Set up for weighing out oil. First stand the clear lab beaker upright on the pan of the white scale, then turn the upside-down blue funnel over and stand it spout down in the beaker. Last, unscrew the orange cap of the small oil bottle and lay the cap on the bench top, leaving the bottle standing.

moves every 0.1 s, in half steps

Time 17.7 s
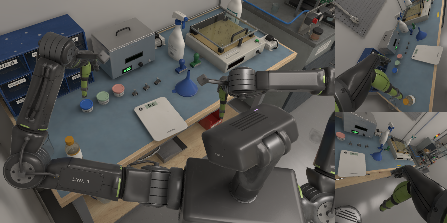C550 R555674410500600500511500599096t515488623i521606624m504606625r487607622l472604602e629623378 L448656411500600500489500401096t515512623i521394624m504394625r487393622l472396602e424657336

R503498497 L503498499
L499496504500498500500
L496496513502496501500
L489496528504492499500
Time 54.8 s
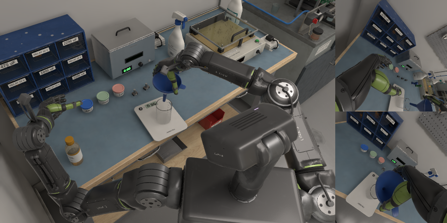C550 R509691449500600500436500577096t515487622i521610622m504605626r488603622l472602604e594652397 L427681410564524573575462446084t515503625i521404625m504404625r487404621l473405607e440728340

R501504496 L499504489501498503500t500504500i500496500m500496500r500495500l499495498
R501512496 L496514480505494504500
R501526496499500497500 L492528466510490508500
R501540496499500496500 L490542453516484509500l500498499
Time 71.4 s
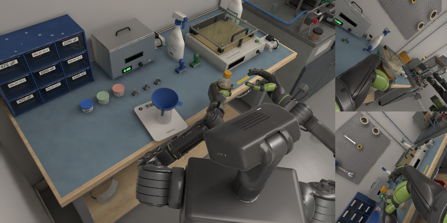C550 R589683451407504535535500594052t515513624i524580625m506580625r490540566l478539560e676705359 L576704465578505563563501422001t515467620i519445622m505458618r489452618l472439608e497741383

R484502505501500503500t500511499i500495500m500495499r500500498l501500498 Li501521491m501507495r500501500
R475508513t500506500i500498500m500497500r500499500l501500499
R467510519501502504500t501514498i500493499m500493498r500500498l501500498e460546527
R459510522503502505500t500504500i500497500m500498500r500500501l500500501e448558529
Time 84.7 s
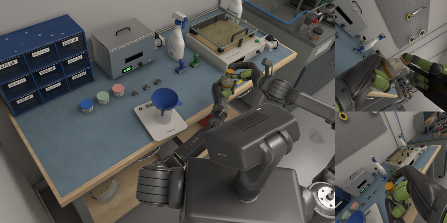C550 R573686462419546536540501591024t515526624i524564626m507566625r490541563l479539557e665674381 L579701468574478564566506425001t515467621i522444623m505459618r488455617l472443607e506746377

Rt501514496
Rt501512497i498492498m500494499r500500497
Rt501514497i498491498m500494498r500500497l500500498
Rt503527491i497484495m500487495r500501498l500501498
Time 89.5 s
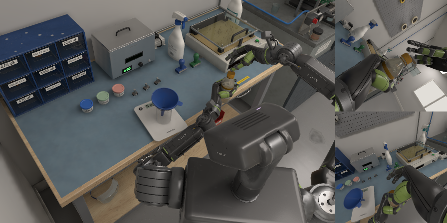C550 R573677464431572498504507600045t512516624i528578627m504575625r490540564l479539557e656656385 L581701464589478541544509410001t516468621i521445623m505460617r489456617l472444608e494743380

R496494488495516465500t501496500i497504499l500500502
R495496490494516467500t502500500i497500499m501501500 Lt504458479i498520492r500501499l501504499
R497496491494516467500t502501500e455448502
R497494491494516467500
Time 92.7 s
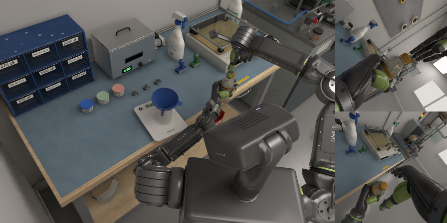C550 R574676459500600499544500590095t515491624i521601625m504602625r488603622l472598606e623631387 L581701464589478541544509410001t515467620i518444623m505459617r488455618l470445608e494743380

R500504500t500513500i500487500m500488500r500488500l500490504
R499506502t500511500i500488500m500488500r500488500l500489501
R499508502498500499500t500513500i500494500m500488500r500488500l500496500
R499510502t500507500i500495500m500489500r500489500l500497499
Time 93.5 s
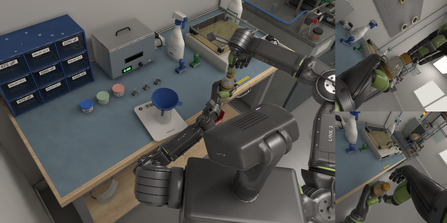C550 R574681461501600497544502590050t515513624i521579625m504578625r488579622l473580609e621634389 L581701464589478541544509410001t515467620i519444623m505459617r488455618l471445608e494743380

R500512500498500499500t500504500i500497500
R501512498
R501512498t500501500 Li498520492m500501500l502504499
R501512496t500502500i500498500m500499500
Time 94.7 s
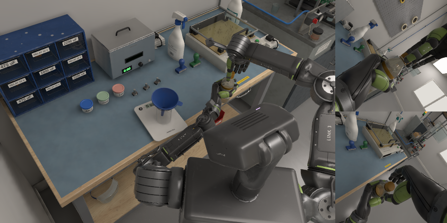C550 R574687461501600497544503590043t515518624i521575625m504575625r488576622l473578609e622636390 L581701464589478541544509410001t516467620i521444623m505459617r489458615l473445608e494743380

Ri500495500l500496500
Rt500504500i500495500m500495500r500495500l500496500
Rt500504500i500495500m500495500r500495500l500495500
Rt500504500i500495500m500495500r500495500l500495500
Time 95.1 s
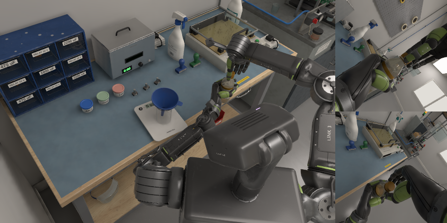C550 R574687461501600497544503590031t515523624i521569625m504569625r488570622l472573609e622636390 L581701464589478541544509410001t516467620i521444623m505459617r489457616l473445608e494743380

Rt500504500i500495500m500495500r500495500l500495500
Rt500504500i500495500m500495500r500495500l500495500
Rt499500500i500499500m500495500r500495500l500495500 Ll500503499
Rm500495500r500495500l500495500
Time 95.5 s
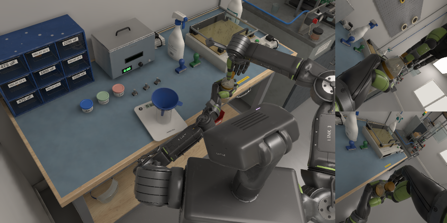C550 R574687461501600497544502590025t515525625i521566626m504564626r488563622l472566609e622636390 L581701464589478541544509410001t516467620i521444623m505459617r489457616l473445608e494743380

Rt500505499i500497499m500500499r500496500l500495500
Rt501510498i500494499m500500499
R501498496t501511498
Rm500498499r500499500l500499500
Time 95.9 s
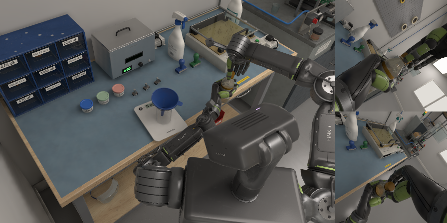C550 R574687461501600497544503590024t515526624i521565626m504564625r488560622l472562609e622636390 L581701464589478541544509410001t516467620i521444623m505459617r489457616l472445608e494743380

Ri499494498m500497499l500499500
hold
Ri499493498
hold
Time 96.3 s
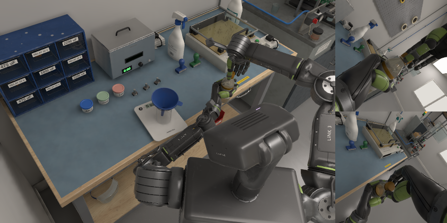C550 R574687461501600497544502590023t515527625i521565626m504564625r488559622l472561609e622636390 L581701464589478541544509410001t516467620i521444623m505459617r489457616l472445608e494743380

hold
Rt500510497
R503498497
hold
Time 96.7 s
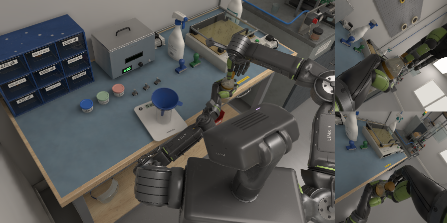C550 R574687461501600497544503590023t515527624i521565626m504564625r488559622l472561609e622636390 L581701464589478541544509410001t516467620i521444623m505459617r489457616l472445608e494743380

hold
Rt501511497i500492498m500497499 Li498523490
Rt502525492i499485496m500493498
Rt505543479i499475490m500488495
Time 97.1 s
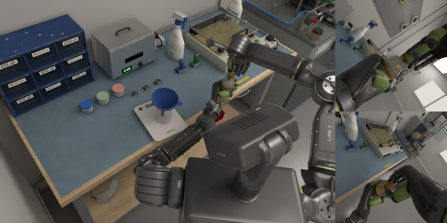C550 R574687461501600497544502590023t516527624i521565626m504564625r488559622l472561609e622636390 L581701464589479541544509410001t516467620i521444623m505459617r489457616l472445608e494743381

R501498496500494500500t508554466i498467484m501483492
R499496496499458502500i498466483
R499496496499420504500t507552466i497464482m501481491r500498500l500498500
R500496494501404504500t505551467 Li499521492m500502499
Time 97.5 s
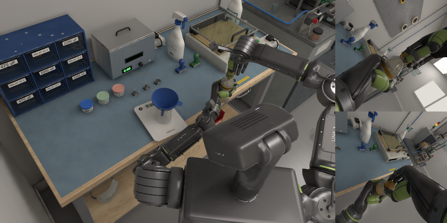C550 R574687461502600496516504599018t522531623i522567626m504562625r488559622l472560609e630638389 L581701464588479541544509411000t516467620i520444623m505459617r489457616l472445608e493743381

R498496493501410504500i498462481m501483492e564536498
R496496492501442504500t496549467i499460480m502486493
Rt492547469
Li498523490m500501499r500499501
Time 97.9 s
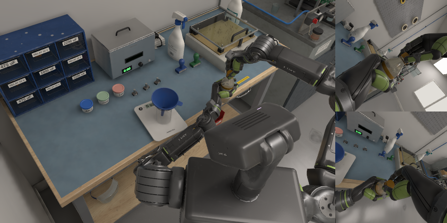C550 R574687460501600497473503596013t530536622i520568626m502558624r488557622l472559609e639643389 L581701464588478542544508411001t516467620i521443624m505460617r489457616l472445608e494743380

Rt489545470i499458479
R494494494497496501500
R492496491497482501500t488545470 Li498521491r500501499
R491496489499468502500
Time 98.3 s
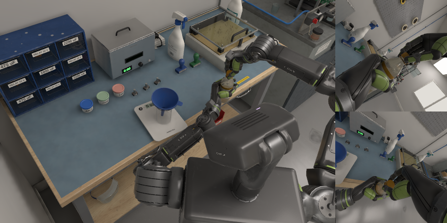C550 R574687460501600497469503595012t530536622i520569626m502558624r488557622l472559609e640644389 L580701464588478542545509411000t516467620i521445623m505460617r489456617l472445608e494743380

R492496491499474502500
Rt487545469m503487493
Li498519493r500500501l501504499
Rt488544470i498456478m503487493
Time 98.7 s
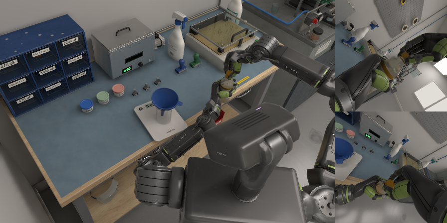C550 R574687460501600498459502591012t529537622i520570626m502558624r488557622l472559609e642646389 L581701464588478542545508411000t516467620i521445623m505460617r489457616l472445608e494743380

R492496493497494501500 Li499523490
R491494489497480501500 Lm500500501r500501499l503503499
R490494486497468501500
R491494489497474501500
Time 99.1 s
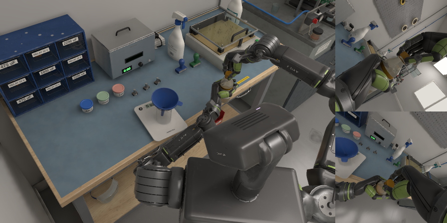C550 R573687459502600498449503586012t530537622i521570626m502557623r488557622l472559609e642647389 L581701464588478542545509411000t515467620i519446622m505459618r489457616l473446607e494743380

Rt488544469m503489494 Li500521491m500502498
hold
Rm502490495
Rt486545469m501492497 L504502499499506502500i499520492r500499501l501502500
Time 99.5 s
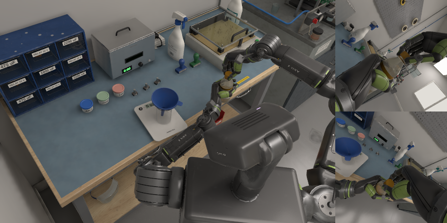C550 R573687459502600498446503584011t532537622i521570626m504556622r488557622l472559609e643648390 L580701464588478543545509411000t516467620i521446622m505460617r489457616l474445607e494743380

R489496488 L505502497499516502500e484492510
R488496486 L506502496499524502500
L505502497500520500500i499522490m500502499r500501500l500503499
hold
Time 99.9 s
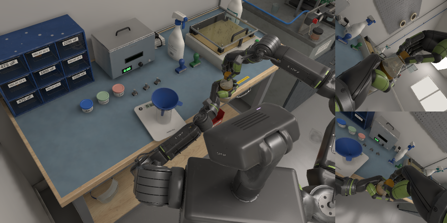C550 R572687458502600498446502584011t532537622i521570626m504556623r488557622l472559609e643648390 L581701463591478535537509408000t516467620i520446622m505460617r489456617l473444608e491742381

Li499519491m500502498r500501499
Li499515494m500502498r500499500
R493494489 L504502499501506503500
R489494484 L503502497501510503500t503459479r500501500e494494504
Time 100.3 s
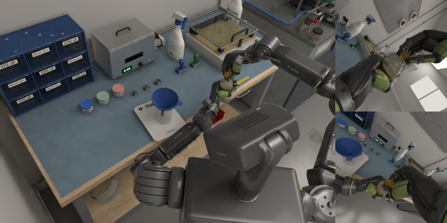C550 R572687458502600498445502584011t532537622i521570626m504555623r488557622l472559609e643648389 L581701463592478533536509407000t516467620i522447622m505461616r489456617l474444607e490742381

R483494480 L503502497500514500500i497516494m500499502r500502499
R487494483 L503502499500512500500
Li497513495
L501502503i496510496l500504499
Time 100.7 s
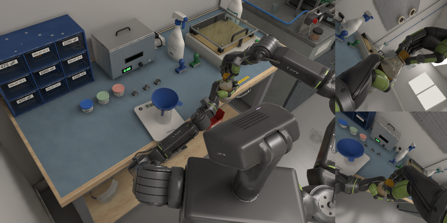C550 R571687456502600499445502583012t531536622i522570627m504557622r488557622l472559609e643647389 L582701462593478528531509405000t517466620i525450622m505460618r489457616l473444607e489741382

Lr500496503
Li495511495
R493494489 L496506501498504508500i496513494e481488513
L487512500494504517500i498515493m500500499
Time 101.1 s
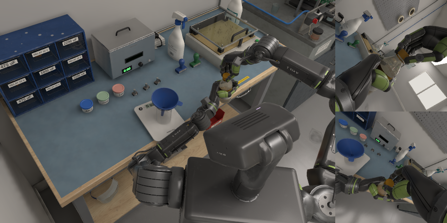C550 R571687457502600499445502583013t530537622i522571627m503558623r488557622l472559609e643647389 L582701461594481528530509405000t517464619i518449621m505459618r489454619l472445607e487740383

R492494487495492503500 L483514501491504520500t501463481i501517492e450462530
R492494487495486503500 L484512503490502518500e458462526
R494494485496480501500i496455478m502488494 L491510503494502511500e473472518
R495494484496474501500 Li499513494r500501500e486484510
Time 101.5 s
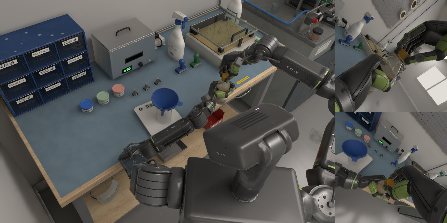C550 R570687456502600498440502580013t529538622i522573627m503559624r488557622l472559609e643649390 L579702461595493529530509405000t517464619i520451621m505459617r489453619l472445607e479734387

L499508504497506501500
R496494486496490501500 Li499512495l502504499
R494492487 Li497509497r499497501
Li498511495l501504499
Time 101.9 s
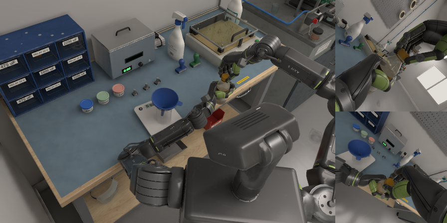C550 R570687456502600498433503574012t530539622i522574627m504559624r488557622l472559609e643650390 L579703460595494529530510405000t517463619i518450621m505459617r489454619l472445607e479734387

Rt487541470i496452477m501489495 Li501517491
R489494484 L501506504496512501500t500464482i500517492m500501500r500501500
R482496479 L501506503496518501500i499514494r501502499
R478496478m502488494 L502506501496524499500i499511495
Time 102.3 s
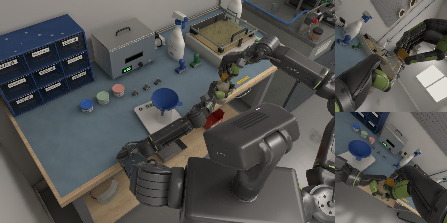C550 R570687455502600498433503575012t530540621i521574627m503559624r488557622l472559609e643650390 L579703460596494527527510404000t517463619i521451621m505459618r488452620l473444607e477733388

R476498477t495542469i498456482m502487494 L503506499496526501500t506460476i498518490r500499500l500499501
L504506501495520503500r500501500
L505506504495512503500
R487496481
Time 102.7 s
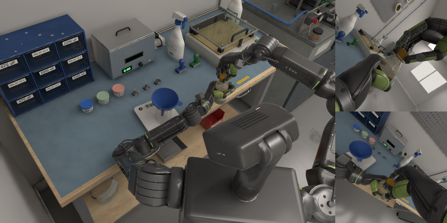C550 R568687455502600499433503575009t531543620i522575627m501558623r488557622l472559609e642650390 L579703459598493516517510402000t519462618i521451620m505459618r488453619l473441609e474730388

Lr500498501l500502500
Rt495531480i498465489m502491496
R489496490t497512495i499487498m501497499 L504506499
R490496499t500499500i501501500m500501500r500501500l500501500 L502506494
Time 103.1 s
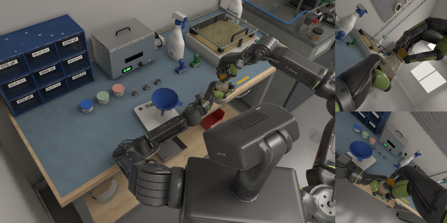C550 R568687454502600499433503574009t532543620i520575627m501558623r488556621l472559609e642650391 L579703458598493516517510402000t519462618i521451620m505459618r488452620l473440609e474730388

R494494506t500497500i502503500m500503500r500504500l500504500 L503504490r500501499
R497494510497502501500t499496499i501506499m500506500r500506500l500506500 L506502489
R498494508499516502500t491478502i500513498m499519501r499521500l500517500 L506502489499500502500
R500496506497534501500t485474502i499508499m502521502l499516501 L502500494499494502500t503463477i499519490r500503499
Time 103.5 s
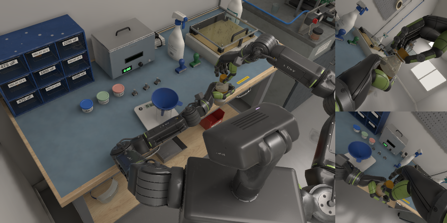C550 R567688456502600497435503576028t533530622i522581626m501565623r487564621l472566610e640650391 L579704457599494515515508402000t519461618i521450621m505459618r488452619l472441609e473730388

R501496503497560501500t482475501i499500499m501515502r500514500l500514500e480460489 L501498498501486503500
R501498498498582499500t484486500i499494500r501507500l501508499 L499498502502480501500
R499498496500596500500t494500501i500494500m502501501 L501498504502476501500r500496502l502502500
R501498496501602498500t499506501 L500498506502474501500r499494502
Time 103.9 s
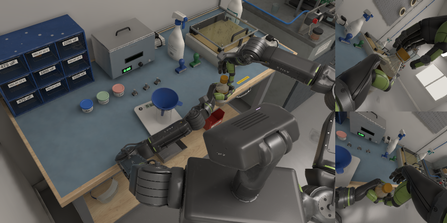C550 R567687457499600496485504599057t513508624i521581626m502580625r488579622l472581609e634640389 L579704458596495528529508405000t519461618i520450620m505459618r488454619l472441609e478735386

R501500498499604497500r500501500l500501500 L498496508500472500500e545526485
R501500498498602499500 L498496508500472500500r500501499e544522487
R501498498500596500500 L498496508500474500500r501505498e542520486
R501498498501586498500e418510513 L498498506500476500500e540518488
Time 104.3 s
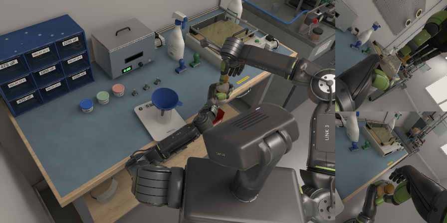C550 R567687457496600498557504582051t515514624i521579626m504580626r488580621l472582609e616634389 L577704461588495547547508412000t519461618i520450620m505459618r488452619l472440609e487740382

R501498496501564498500e439526518 L497498501502482501500
R501500496498544499500e460532519 L500498500502488501500r500499500
R501500496498524499500
hold
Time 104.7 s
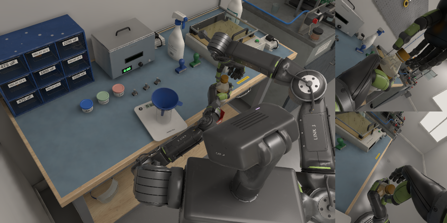C550 R567687457496600499582504557051t515514624i521579626m504580626r488580621l472582609e607638392 L577704463583494555556508417000t519461618i520450620m505459618r489453619l472440609e492742381

Lr500502500
hold
hold
Lr499495502
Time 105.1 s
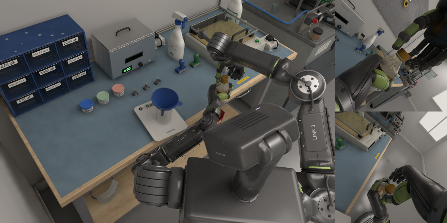C550 R567687457496600499582504557051t515514624i521579626m504580626r488580621l472582609e607638392 L577704462583494555556508417000t519461618i520450620m505459618r488455619l472440609e492742381

L503498499
L504498499
Lt503463478r500501499l502503499
Lr501504498
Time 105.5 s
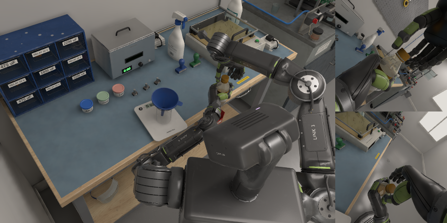C550 R567687457496600499582504557051t515514624i521579626m504580626r488580621l472582609e607638392 L577704463583494555556508417000t519461618i520450620m505459618r488450621l472440609e492742381

hold
hold
R502498492503500499500t500505500i500495500m500495500r500495500l500495500 L499498496497500503500
R502498488503500497500e505506504 L496500494496500507500
